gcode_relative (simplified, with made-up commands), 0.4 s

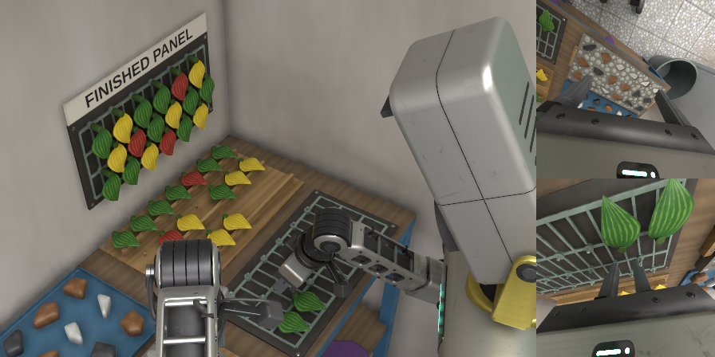R 361 -256 45, 40 -14 -91, 36 93 2, 24. L 385 123 300, 0 0 -100, 0 100 0, 110. Base. Camera 197 544 1042, 18 -72 -67, -97 -23 -1

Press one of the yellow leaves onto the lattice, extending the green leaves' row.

T1 G91 G1 X74.8 Y-45.7 Z13.3
